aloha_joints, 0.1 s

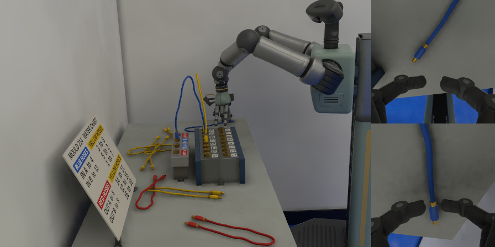R joints 114 17 -132 88 -64 24 -150, 573 -176 20, -6 -11 -99, 59 -80 5, 18, tips 0 -19 129, 23 100 132, 0 17 130, -23 102 129. L joints 120 7 -124 90 -65 35 -103, 529 51 86, -11 6 -99, -4 -100 -5, 17, tips 0 18 129, 23 -101 131, 0 -16 131, -23 -103 129. Torso joints 621. Base. Camera 126 2086 726, 27 -92 -30, -96 -27 -5
[2.090, 0.118, -2.168, 1.565, -1.133, 0.609, -1.802, 0.13, 0.000, 0.018, 0.129, 0.023, -0.101, 0.131, 0.000, -0.016, 0.131, -0.023, -0.103, 0.129, 1.989, 0.299, -2.305, 1.536, -1.110, 0.426, -2.616, 0.14, 0.000, -0.019, 0.129, 0.023, 0.100, 0.132, 0.000, 0.017, 0.130, -0.023, 0.102, 0.129, 0.621, 0.000, 0.000, 0.000]

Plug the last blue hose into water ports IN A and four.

[2.090, 0.118, -2.168, 1.564, -1.134, 0.609, -1.802, 0.13, 0.000, 0.018, 0.129, 0.023, -0.103, 0.128, 0.000, -0.016, 0.131, -0.023, -0.103, 0.129, 1.952, 0.297, -2.312, 1.531, -1.087, 0.394, -2.606, 0.14, 0.000, -0.019, 0.129, 0.023, 0.104, 0.127, 0.000, 0.017, 0.130, -0.023, 0.103, 0.130, 0.621, 0.000, 0.000, 0.000]
